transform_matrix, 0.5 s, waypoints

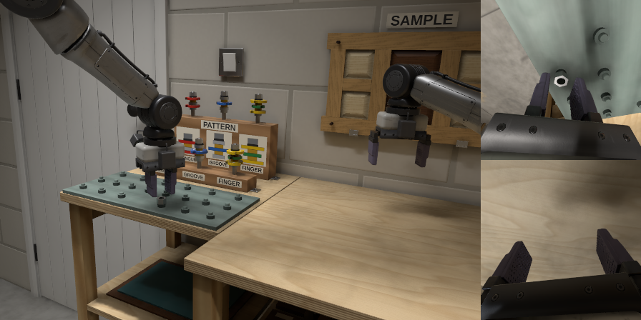R 251 -99 129, 0 0 -100, 0 -100 0, 94. L 187 426 52, 1 0 -100, 61 -79 0, 31. Base. Camera -631 189 325, 97 7 -24, 8 -100 3
right matrix: 1.000 0.000 0.000 0.251 0.000 -1.000 0.000 -0.099 0.000 0.000 -1.000 0.129; gripper: 0.094
left matrix: 0.794 0.608 0.005 0.187 0.608 -0.794 0.004 0.426 0.006 0.000 -1.000 0.052; gripper: 0.031
base: 0.000 0.000 0.000

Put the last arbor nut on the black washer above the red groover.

right matrix: 1.000 0.000 0.000 0.250 0.000 -1.000 0.000 -0.099 0.000 0.000 -1.000 0.129
left matrix: 0.799 0.601 -0.004 0.187 0.601 -0.799 0.003 0.425 -0.001 -0.005 -1.000 0.030; gripper: 0.024
